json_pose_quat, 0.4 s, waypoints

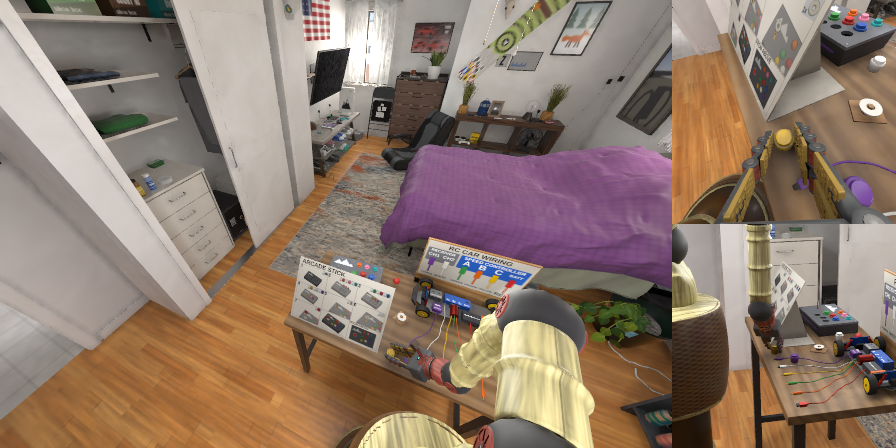R 403 -40 36, 49 47 -73, 69 -72 0, 32. Base. Camera 60 189 1022, 76 0 -65, 0 -100 0
{"arm": {"position": [0.403, -0.040, 0.036], "rotation": [0.137, -0.864, -0.345, -0.340], "gripper": 0.032}, "base": [0.000, 0.000, 0.000]}

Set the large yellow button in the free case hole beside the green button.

{"arm": {"position": [0.447, -0.065, 0.085], "rotation": [0.137, -0.863, -0.348, -0.339], "gripper": 0.028}}
